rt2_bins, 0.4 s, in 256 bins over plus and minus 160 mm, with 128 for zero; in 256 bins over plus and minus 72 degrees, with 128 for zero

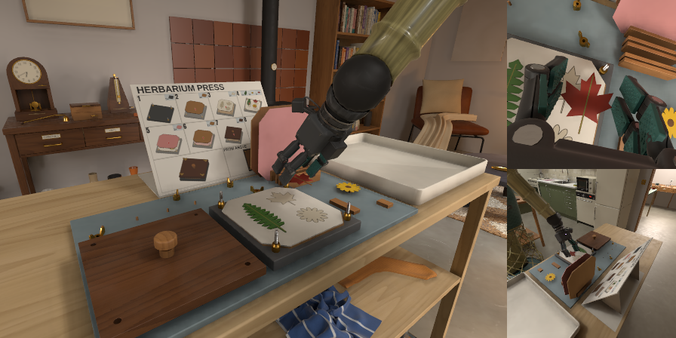R 862 -137 927, 57 -16 -80, -27 -96 1, 67. Base. Camera 555 380 1140, 60 -72 -34, -77 -64 1

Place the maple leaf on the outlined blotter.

0 142 144 127 128 128 128 111 128 128 128
